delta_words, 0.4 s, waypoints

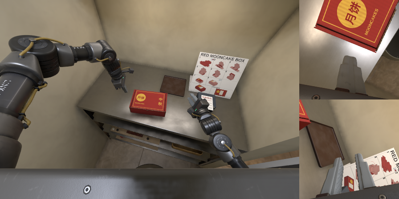R 250 563 419, -19 20 96, 23 -94 24, 22. L -155 581 487, 21 98 -3, 2 -4 -100, 0. Base. Head 0 54. Camera 1592, 0 81 58, 100 0 0

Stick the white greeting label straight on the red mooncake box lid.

R right 133 down 26 near 70 tipnear 7 cw 13 tipright 13 L right 0 B500500500 E501499
